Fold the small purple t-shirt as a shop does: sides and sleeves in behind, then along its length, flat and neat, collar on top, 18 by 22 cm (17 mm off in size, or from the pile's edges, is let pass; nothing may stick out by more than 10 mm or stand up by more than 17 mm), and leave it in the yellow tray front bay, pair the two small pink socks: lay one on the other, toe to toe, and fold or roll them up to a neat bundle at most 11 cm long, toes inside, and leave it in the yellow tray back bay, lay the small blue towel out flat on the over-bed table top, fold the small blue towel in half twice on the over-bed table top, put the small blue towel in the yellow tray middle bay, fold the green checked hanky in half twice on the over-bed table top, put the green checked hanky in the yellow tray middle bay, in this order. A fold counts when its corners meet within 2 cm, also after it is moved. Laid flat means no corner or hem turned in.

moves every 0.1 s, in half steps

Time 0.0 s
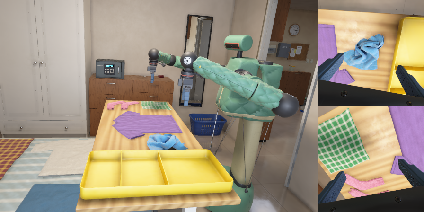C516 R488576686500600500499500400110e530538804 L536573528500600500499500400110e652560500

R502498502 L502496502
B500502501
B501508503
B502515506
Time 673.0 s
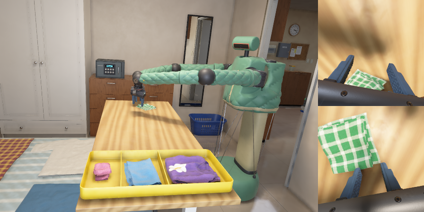C516 R460625709509599490424500435040e544558806 L462621667500598521410491543070e582547612

hold
R503496506 L503496506
hold
hold
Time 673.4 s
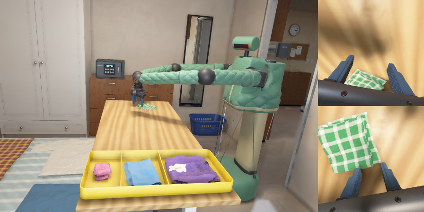C516 R460625709509599490424500435040e544558807 L462621667500598521410491543070e582547612

hold
R502496502500500500484
R502496502502498500500
R500498500504498501500
R500498498506500501500
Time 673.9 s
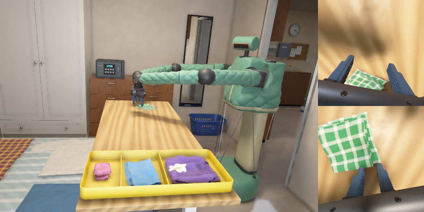C516 R460625709509599491425501434024e544558805 L462621667500598521410491543070e582547612

R500498498508500501500
R500498496510500503500
R500500496510500503500
R500502496510498503500
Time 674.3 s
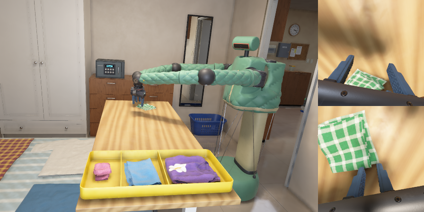C516 R459626708508600498425505434024e544557800 L462621667500598521410491543070e582547612

R498510496510498503500
R495516495510498503500
R497522494
R498526498
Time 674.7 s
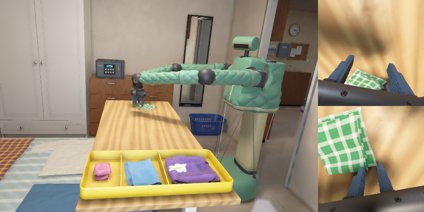C516 R458630706506600505425508434024e544558794 L462621667500598521410491543070e582547613

R500524500
R502520502
R502510502
R500504502
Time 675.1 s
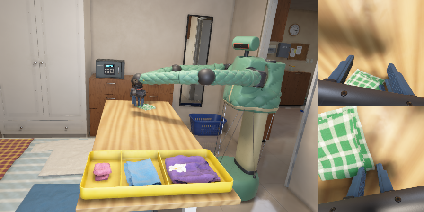C516 R457635706506600505425508434024e544560792 L462621667500598521410491543070e582547613

hold
hold
hold
R504500503
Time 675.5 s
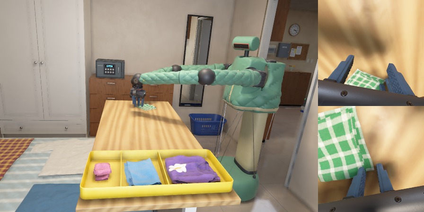C516 R457635706506600505425508434024e544561792 L462621667500598521410491543070e582547612

R504502503
R502502502
R502502502
hold
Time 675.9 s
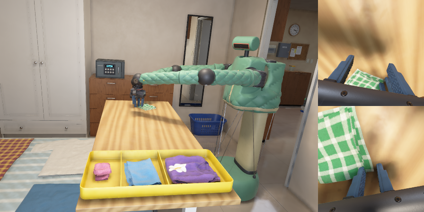C516 R457636706506600505425508434024e544561792 L462621667500598521410491543070e582547613

R502500504
hold
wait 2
R504498503500500500495
R507498505
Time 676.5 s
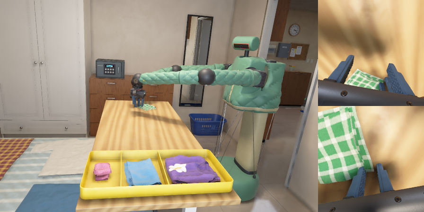C516 R458636706506600505425508434023e544561792 L462621667500598521410491543070e582547613

R507498507500500502500
R507498507499500504495
R505498505493500507494
R504498501487500512500
